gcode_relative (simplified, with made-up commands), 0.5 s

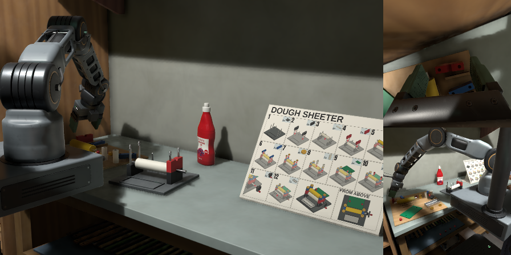R 541 441 76, 8 50 -86, 98 -18 -1, 77. Base. Camera -605 -1067 483, 74 64 -22, 66 -75 0

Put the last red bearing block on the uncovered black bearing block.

G91 G1 X0.9 Y-0.4 Z-24.3 A0.0 B0.0 C0.5 S76.8
